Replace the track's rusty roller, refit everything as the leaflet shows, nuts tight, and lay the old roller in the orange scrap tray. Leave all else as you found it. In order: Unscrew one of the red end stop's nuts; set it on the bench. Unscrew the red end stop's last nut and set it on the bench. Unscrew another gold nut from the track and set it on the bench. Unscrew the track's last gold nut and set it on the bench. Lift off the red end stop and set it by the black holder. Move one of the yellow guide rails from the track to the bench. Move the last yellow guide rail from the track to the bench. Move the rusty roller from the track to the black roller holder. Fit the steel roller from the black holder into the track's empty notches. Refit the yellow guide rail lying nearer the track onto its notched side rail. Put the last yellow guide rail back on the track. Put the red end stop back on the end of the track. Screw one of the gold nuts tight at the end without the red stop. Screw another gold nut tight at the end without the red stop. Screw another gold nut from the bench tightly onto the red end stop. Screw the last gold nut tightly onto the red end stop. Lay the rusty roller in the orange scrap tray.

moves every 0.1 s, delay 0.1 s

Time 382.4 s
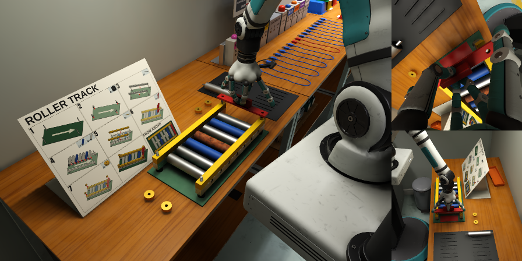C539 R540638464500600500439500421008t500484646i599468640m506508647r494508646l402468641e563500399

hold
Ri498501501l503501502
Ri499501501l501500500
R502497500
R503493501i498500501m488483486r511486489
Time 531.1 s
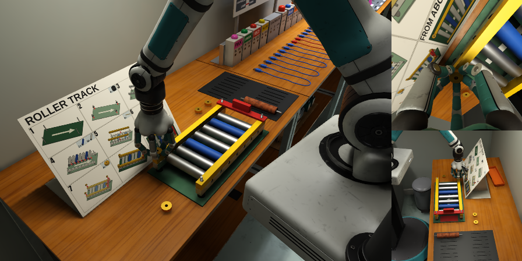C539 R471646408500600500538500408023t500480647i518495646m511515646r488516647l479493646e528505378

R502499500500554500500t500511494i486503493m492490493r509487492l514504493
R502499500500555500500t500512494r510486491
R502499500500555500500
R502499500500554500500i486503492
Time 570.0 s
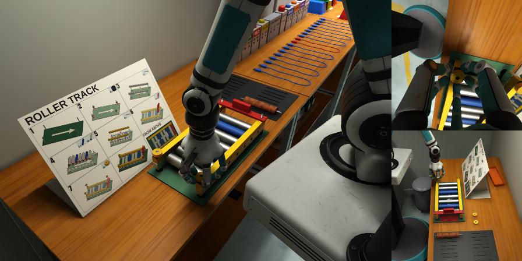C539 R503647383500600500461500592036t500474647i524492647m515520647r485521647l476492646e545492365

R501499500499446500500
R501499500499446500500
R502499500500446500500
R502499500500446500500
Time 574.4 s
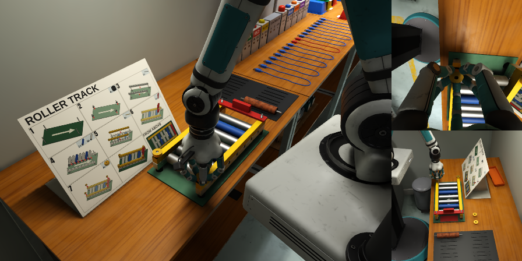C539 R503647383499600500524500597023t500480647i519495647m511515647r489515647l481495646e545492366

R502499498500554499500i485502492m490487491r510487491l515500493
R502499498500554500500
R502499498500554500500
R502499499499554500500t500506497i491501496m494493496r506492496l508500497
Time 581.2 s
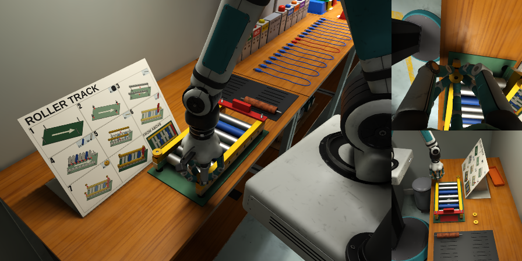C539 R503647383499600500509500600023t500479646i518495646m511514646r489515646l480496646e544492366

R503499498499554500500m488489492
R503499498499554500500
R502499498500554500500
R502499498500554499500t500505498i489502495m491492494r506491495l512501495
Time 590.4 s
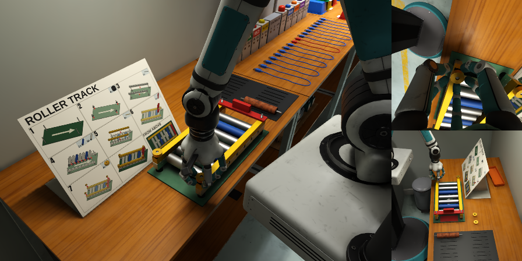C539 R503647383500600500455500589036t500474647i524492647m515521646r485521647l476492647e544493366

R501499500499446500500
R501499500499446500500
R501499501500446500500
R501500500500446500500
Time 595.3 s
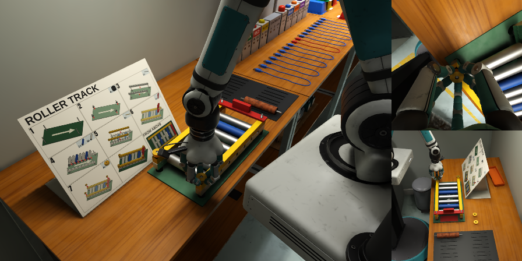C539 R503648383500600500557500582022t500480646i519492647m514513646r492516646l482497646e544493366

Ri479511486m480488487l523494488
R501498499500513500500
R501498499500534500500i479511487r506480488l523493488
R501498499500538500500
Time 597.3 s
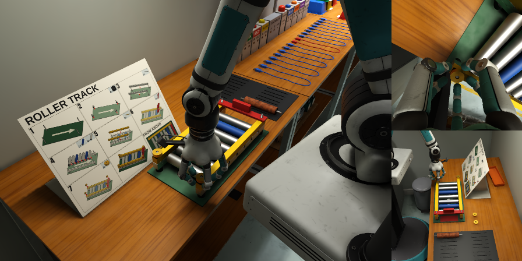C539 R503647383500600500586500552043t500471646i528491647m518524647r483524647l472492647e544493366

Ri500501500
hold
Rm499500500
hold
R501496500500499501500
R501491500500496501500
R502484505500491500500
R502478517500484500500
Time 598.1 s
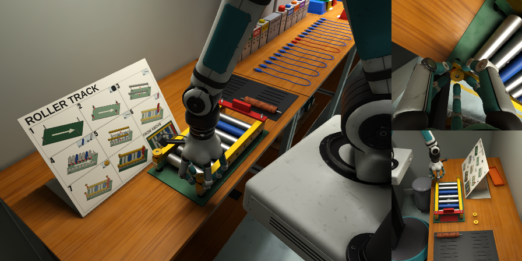C539 R503645383500600500583500555043t500471646i528491647m517524647r483524647l472492647e547491365

R501479531500480500500
R501489544500480500500
R501498552500481500500
R501502555500481499500
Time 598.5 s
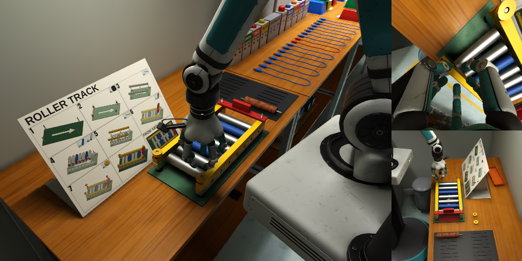C539 R503639397500600500565501576042t500471646i528491647m517524647r483524647l472492647e550491370

R501502556501481500500
R501501555501481500500
R502501555501481500500
R502501554501482500500
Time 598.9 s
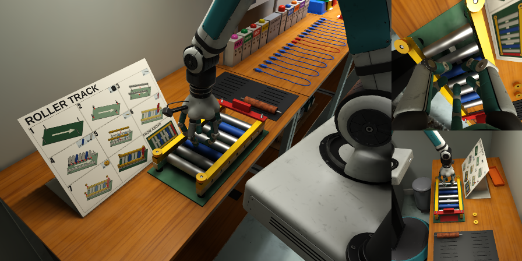C539 R503640424500600499538501593042t500471646i528491647m517524647r483524647l472492647e547496382

R502501554501482500500
R501501555501481500500
R501501555500481500500
R501501554500482500500
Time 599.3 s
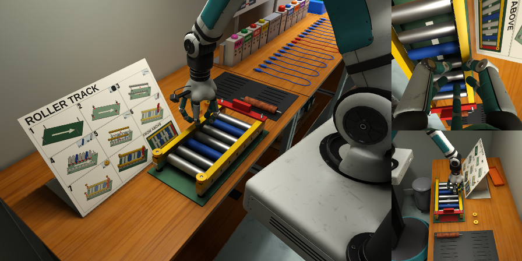C539 R503640445500600500514500599042t500471646i528491647m517524647r483524647l472492647e545503394

R502501554501482500500
R502501554501482500500
R502502555501482500500
R501502555501481500500
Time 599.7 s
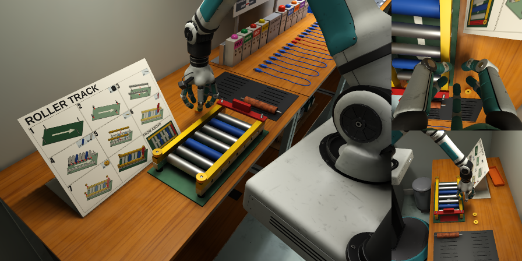C539 R503641468500600499487501599042t500471646i528491647m517524647r483524647l472492647e544513406

R501508548501482500500
R501521534501483501500
R501531519501486501500
R501533507501489500500
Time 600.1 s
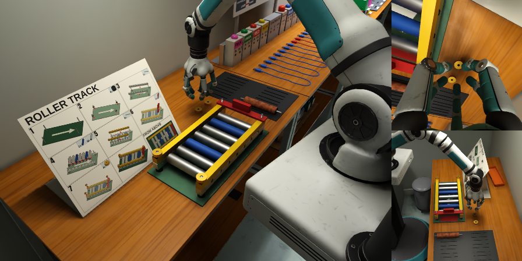C539 R503648487500600499462501592042t500471646i528491647m517524647r483524647l472492647e543525417

R500529501501492500500
R500522499501494500500
R500513499
R501505499500499500500
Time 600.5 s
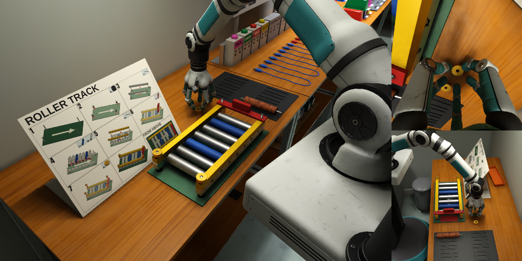C539 R503660488500600500452500588042t500471646i528491647m517524647r483524647l472492647e541531420

hold
hold
R501499499
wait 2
R500499499
hold
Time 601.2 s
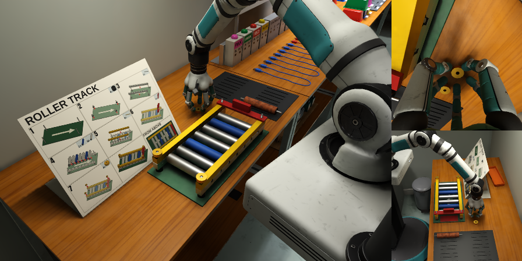C539 R503660488500600500452500588042t500471646i528491647m517524647r483524647l472492647e541531420

hold
R501499499
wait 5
R501503500
R501508500
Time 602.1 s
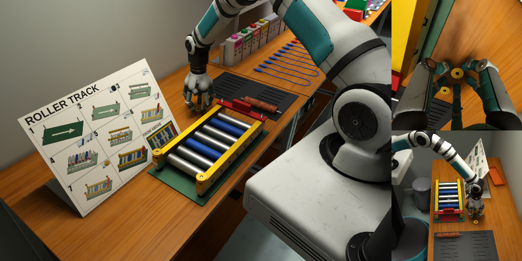C539 R502661488500600500452500588042t500471646i528491647m517524647r483524647l472492647e540532420

R501510500
R501509500
R501505500
hold
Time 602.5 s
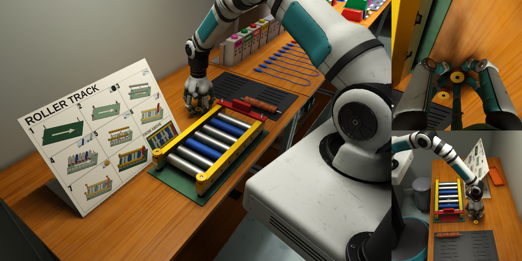C539 R503664488501600500452500588042t500471646i528491647m517524647r483524647l472492647e540534421

hold
Rt500501500i498500500m499498500r501499500l503500500
Rt500505500i495501500m497495500r503496500l506501500
hold
Rt500505500i495502500m497495500r503496500l506502500
Rt500505500i495502500m496495500r503496500l506502500
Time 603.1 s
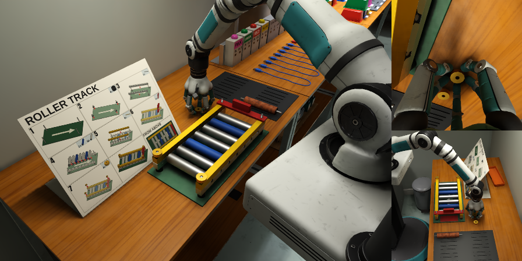C539 R503664488500600500452500588034t500475646i524492647m515520647r485521647l477492647e540534421

Rt500505500i495502500m496495500r503496500l506502500
Rt500505500i495502500m498497499r503496500l506502499
Rt500499500i499500500m499499499r503496500l501501499
R501498499t500499500r503495500
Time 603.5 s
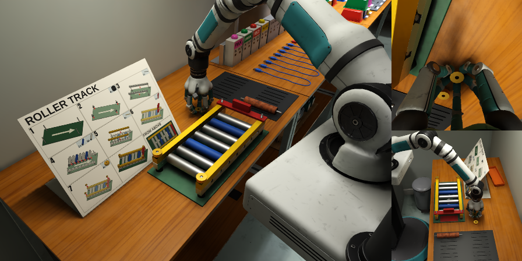C539 R503664488500600500452500588026t500479647i520494648m513518648r488517647l481493648e540534421

R501493499t500505498i493502496m494492496r503495497l508503496
R500486499t500510496i487504493m491488493r506491493l515505493
R500482500t500513494i482506490m489484490r509488490l519506490
R501484499
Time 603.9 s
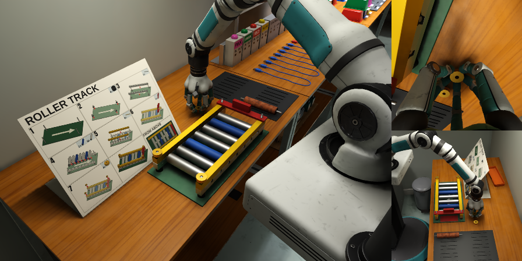C539 R502661488500600500452500588024t500480647i520493647m512517647r490515646l482494647e541531420

R501490499r508488492l517506491
R501495500i483506491r507488493
hold
hold
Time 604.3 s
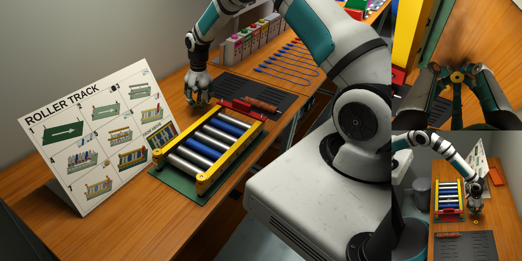C539 R502657488500600500452500588023t500480647i520493647m512517647r490515646l483494647e541530419

R501494499500497501500
R501487499500493501500
R502475499500486500500
R503467498500478500500
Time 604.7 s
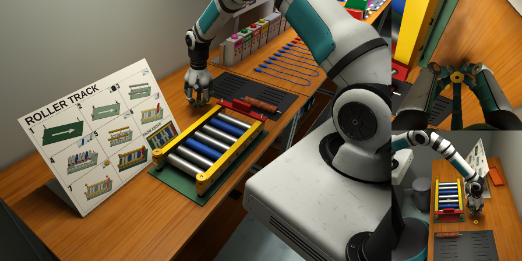C539 R502654488500600500445500584023t500480647i520493647m512517647r490515646l483494647e542527417

R508469496500465500500
R513476494500455500500
R516484492500450500500
R517490491500449500500
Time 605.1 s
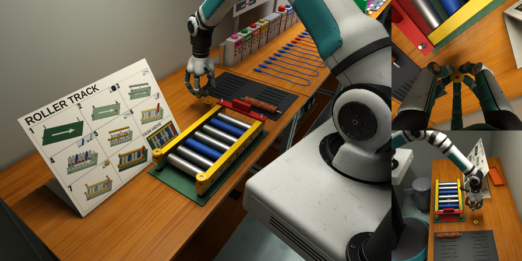C539 R506642486500600500409500542023t500480647i520493647m512517647r490515646l483494647e546518413

R518493490500448500500t500512494r506488493l517507490
R518494490500448500500
R518494490500449499500
R518494491500449499500
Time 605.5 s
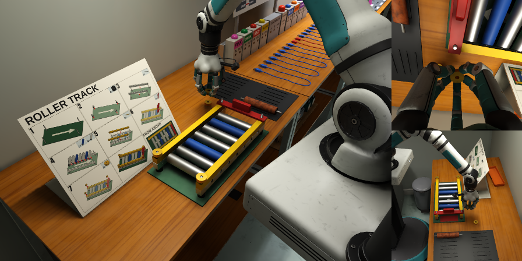C539 R513640482500600500405500468023t500480647i520494647m512517647r490515646l482494647e550513410

R518495491500449500500
R518496490500449500500
R516498491500448500500i484507491m491484491r506489494
R514502492500448500500
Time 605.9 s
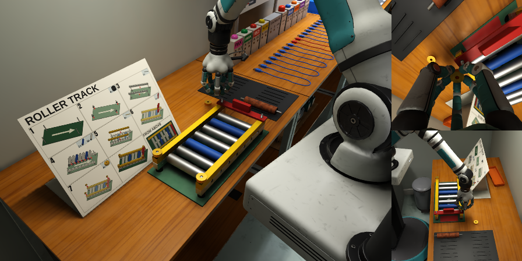C539 R521638478500600500453500412023t500480647i520494647m512517647r490515646l482494647e554509407

R510505495500455500500
R506506497500468500500
R502505499500482500500
R501502499500493500500
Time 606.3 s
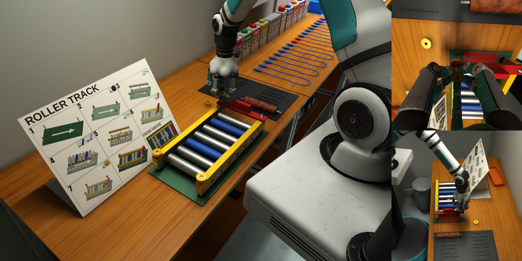C539 R524641477500600500509500400023t500481647i520494647m512517647r490515646l482494647e554509408

hold
R501498499500500500500
hold
R500499500500499500500
R500499501
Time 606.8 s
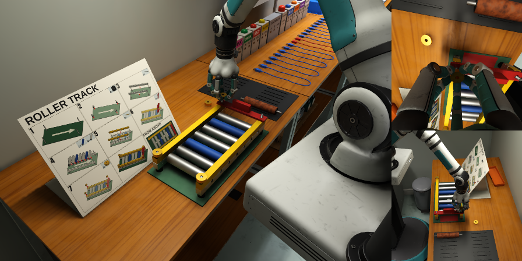C539 R524641477500600500513500401023t500481647i520494647m512517647r490515646l482494647e554509408

R500500501500499500500
R500499501500500500500m491483490l517507490
R500499500500501500500
hold
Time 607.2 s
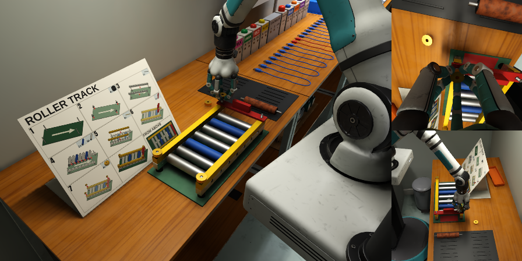C539 R524641477500600500513500401023t500481647i520494647m512517647r490515646l482495647e554510408

hold
hold
R501502499
R501506499
R501508499
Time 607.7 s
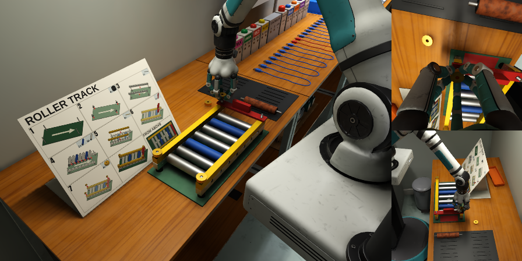C539 R524642477500600500513500401023t500481647i520494647m512517647r490515646l482495647e554510409

R501507499
hold
R501500499
hold
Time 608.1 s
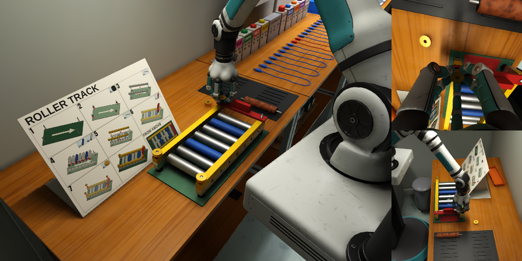C539 R524644477500600500513500401023t500481647i520494647m512517647r490515646l483495647e553511410

Ri484506492m491482490r505489494
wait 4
R501500499500522500500
R501500500500545500500
R502500500500554500500
R502500500500554500500
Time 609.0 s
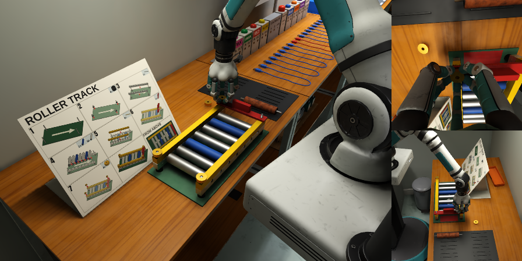C539 R524644477500600500471500404023t500481647i520494647m512517647r490516646l482495647e553511410

R502500500500554500500
R502500500500554500500
R503500499500554500500
R503500499500554500500i484508492m489483490r504489495
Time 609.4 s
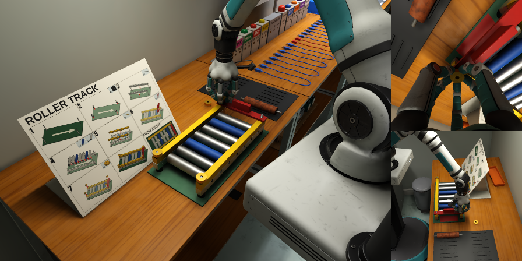C539 R524644478500600500411500454024t500481647i520494647m512517647r490516646l482495647e554511410

R503500499500554500500
R503500499500554500500
R503500499500554500500
R502500498500554500500
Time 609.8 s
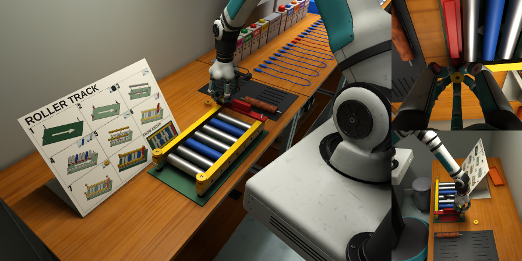C539 R525644477500600500405500531024t500481646i520495647m512518647r489516647l482495647e554511410

R502500498500554500500i484506491m490481489r505488494
R502500498500554500500
R502500498500554499500
R502500498500554499500
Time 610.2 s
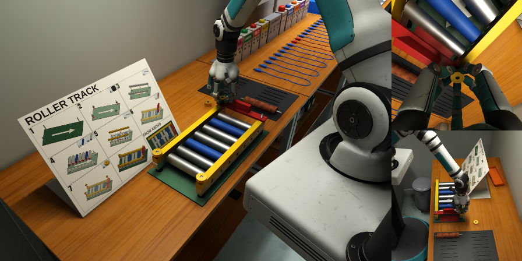C539 R525644477500600500456500590024t500481646i520495647m512518647r489516647l482496647e554511409

R502500498500554500500
R502500498500554500500
R502500498499555500500
R501500497499555500500
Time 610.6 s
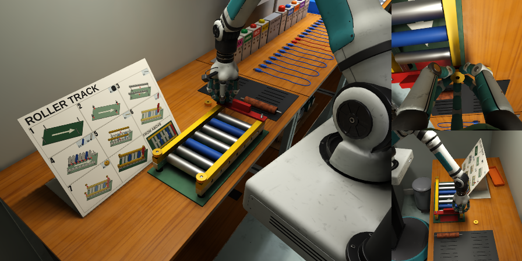C539 R525644477500600500534500594024t500481646i520495647m512517647r490516647l483496647e554511409

R501499498500554500500
R501499498500554500500
R501499498500554500500
R500499498500554500500
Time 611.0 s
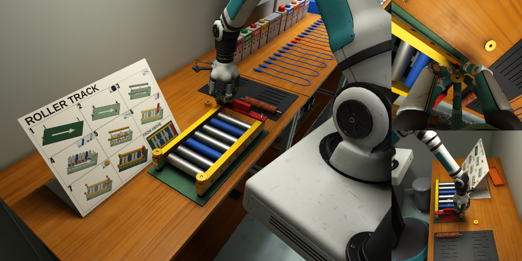C539 R524644477500600500591500541024t500481646i520494647m512517647r490516647l483495647e554511409

R500499498500554500500
R500499499500554500500i485508491m489483489r504489495l516506491
R500500499499554500500t500505497i492504496m495491495r502495497l508503496
R500499499500554500500t500501500i500500501m500500501r500501500l500501500
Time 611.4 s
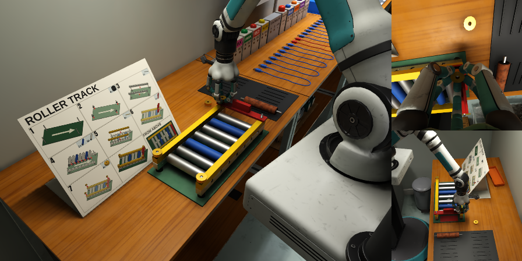C539 R524644477500600500593500463023t500481647i520494647m512517647r490516647l483495647e554511409

R500499499500544500500t500499500i501500500m500501500l499500500
R500500499500523500500m500501500r499501500
Rt500500499i500501499m500501499l499500499
Rt500499499i501500499m501501499r498501500
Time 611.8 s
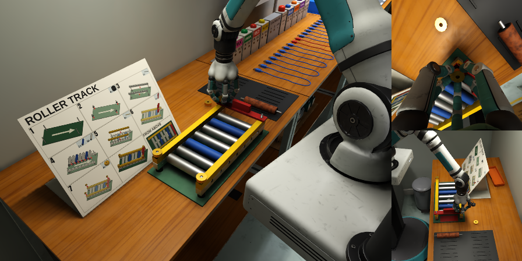C539 R524644477500600500563500422027t500478647i522493648m513518648r490517647l481495647e553511409

Rt500495500i504499499m503504500r496504500l494498500
Rt500494500i504499499m503503500r496504500l494497500
R501499500500492500500m502502500
R501498500500472500500t500499500i501500499
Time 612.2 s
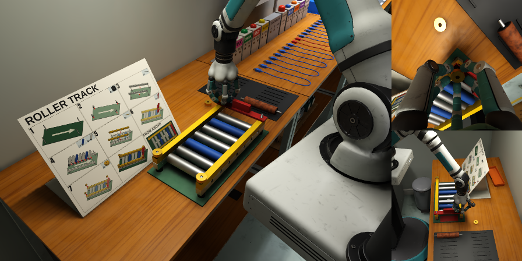C539 R524645477500600500564500423036t500474647i525492647m516521647r486520647l477493647e553511409

R501498500500454501500t500501500i499500500m500500499
R501498499500447501500i499500500r499500500
R501498499500446500500
R501497500500446500500
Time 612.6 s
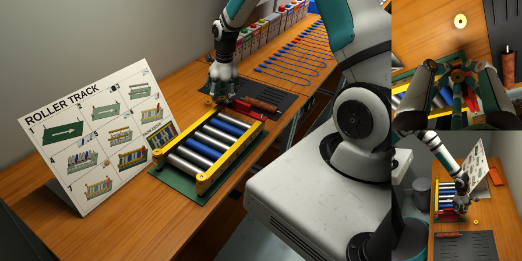C539 R524644477500600500598500479036t500474647i525492647m516521647r484520647l475492647e554511409

R501497500500446500500
R503498501500445500500r504507501
R502499500500445501500
R501499500500446501500r500501500
